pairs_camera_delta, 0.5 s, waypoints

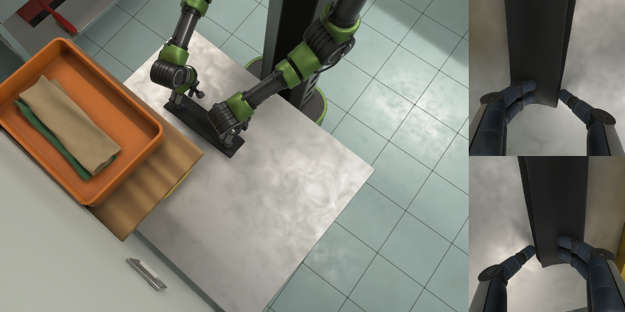R -168 -196 1407, -9 39 92, -63 69 -35, 34, tips 0 -26 145, 12 25 146, -12 25 147. L -4 -66 1368, -9 39 92, 63 -69 35, 34, tips 0 26 145, 12 -25 147, -12 -25 147. Base. Camera 2141, 0 -28 -96

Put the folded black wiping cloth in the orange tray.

R: position x=+0 y=+3 z=+10 rotation rx=+1.3 ry=+1.2 rz=-0.3 grip=-1 thumb thumb_x=+0 thumb_y=+0 thumb_z=+0 index index_x=+0 index_y=+0 index_z=+0 middle middle_x=+0 middle_y=+0 middle_z=+0 | L: position x=+0 y=+3 z=+10 rotation rx=+1.4 ry=+1.4 rz=-0.4 grip=+1 thumb thumb_x=+0 thumb_y=+0 thumb_z=+0 index index_x=+0 index_y=+0 index_z=+0 middle middle_x=+0 middle_y=+0 middle_z=+0 | base forward=+0 left=+0 turn_left=+0.0
